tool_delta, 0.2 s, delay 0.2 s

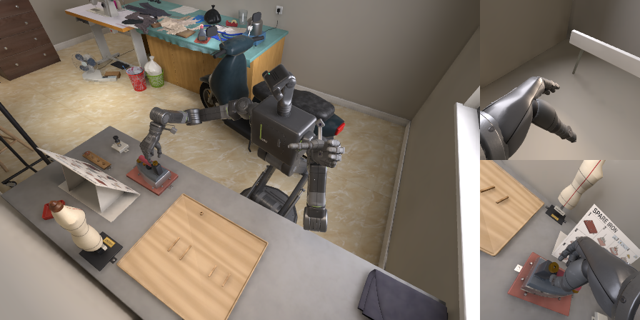R -401 893 809, 0 100 0, -55 0 -83, 22, tips 16 21 125, 14 73 127, 6 44 74, -10 40 66, -21 39 60. L 197 425 442, -80 -44 -40, -60 59 55, 96, tips 15 12 123, 21 -106 124, 4 -106 125, -13 -107 122, -28 -104 102. Base. Camera 1088, 2 74 67, 100 -3 0

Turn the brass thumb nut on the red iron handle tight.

R499501505500500485501t499500500i499500500m500500500r500500500l500500500 L500500500 B500500500
